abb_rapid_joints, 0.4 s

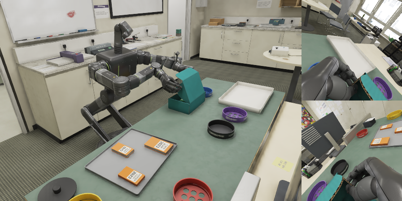R joints 96 15 -84 107 19 -107 169, 605 -6 171, 82 38 -42, 39 -92 -7, 1, tips 15 40 123, 22 57 126, 4 55 125, -13 56 121, -28 56 109. L joints 83 49 -67 123 17 -93 154, 603 208 172, 83 -37 -42, -38 -92 7, 1, tips 15 -39 123, 22 -56 125, 4 -54 125, -13 -58 121, -27 -60 109. Torso joints 171. Base. Camera 1223 -1036 654, -58 69 -43, 78 63 -3
T_ROB_R: MoveAbsJ [96.4,15.1,-84.2,106.6,19.1,-107.4,168.9], vmax, fine, tool0;
T_ROB_R: g_MoveTo 1.2;
T_ROB_R: Set_thumb [15.1,39.6,123.1];
T_ROB_R: Set_index [21.6,56.5,125.9];
T_ROB_R: Set_middle [3.9,55.1,125.1];
T_ROB_R: Set_ring [-12.5,56.4,121.3];
T_ROB_R: Set_little [-27.7,56.2,109.1];
T_ROB_L: MoveAbsJ [82.7,48.8,-67.3,123.4,17.0,-93.3,154.0], vmax, fine, tool0;
T_ROB_L: g_MoveTo 1.3;
T_ROB_L: Set_thumb [15.3,-38.8,123.0];
T_ROB_L: Set_index [21.6,-55.8,125.0];
T_ROB_L: Set_middle [4.1,-54.4,125.0];
T_ROB_L: Set_ring [-12.7,-57.8,121.0];
T_ROB_L: Set_little [-27.3,-59.6,109.2];
Set_torso [170.6];
Set_base [0.0,0.0,0.0];

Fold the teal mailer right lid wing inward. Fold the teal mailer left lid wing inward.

T_ROB_R: MoveAbsJ [86.0,16.0,-91.6,112.4,-7.7,-109.0,172.8], vmax, fine, tool0;
T_ROB_R: g_MoveTo 0.0;
T_ROB_R: Set_thumb [16.1,47.9,120.1];
T_ROB_R: Set_index [20.5,47.9,123.4];
T_ROB_R: Set_middle [3.9,51.5,123.6];
T_ROB_R: Set_ring [-12.5,56.2,121.2];
T_ROB_R: Set_little [-26.9,55.7,109.1];
T_ROB_L: MoveAbsJ [66.6,51.8,-69.4,129.2,-12.7,-86.7,162.5], vmax, fine, tool0;
T_ROB_L: g_MoveTo 0.0;
T_ROB_L: Set_thumb [16.0,-48.1,119.7];
T_ROB_L: Set_index [20.9,-47.8,122.0];
T_ROB_L: Set_middle [4.2,-50.6,123.4];
T_ROB_L: Set_ring [-12.7,-57.7,121.0];
T_ROB_L: Set_little [-27.3,-59.9,108.9];
Set_torso [169.6];
Set_base [0.1,-0.1,0.0];
